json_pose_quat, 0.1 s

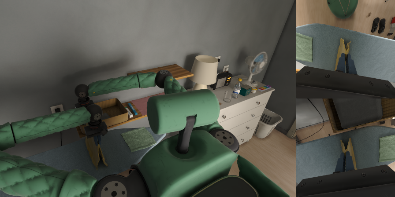R 783 166 185, 0 0 -100, -2 -100 0, 4. L 538 170 187, 0 0 -100, 2 100 0, 6. Base. Camera -256 344 975, 72 -45 -53, -50 -86 4
{"right": {"position": [0.783, 0.166, 0.185], "rotation": [0.000, -1.000, 0.008, -0.002], "gripper": 0.004}, "left": {"position": [0.538, 0.170, 0.187], "rotation": [0.001, -0.010, -1.000, 0.001], "gripper": 0.006}, "base": [0.000, 0.000, 0.000]}

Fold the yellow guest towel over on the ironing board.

{"right": {"position": [0.785, 0.142, 0.198], "rotation": [0.000, -1.000, 0.004, -0.001], "gripper": 0.002}, "left": {"position": [0.540, 0.146, 0.201], "rotation": [0.001, -0.008, -1.000, 0.001], "gripper": 0.007}}
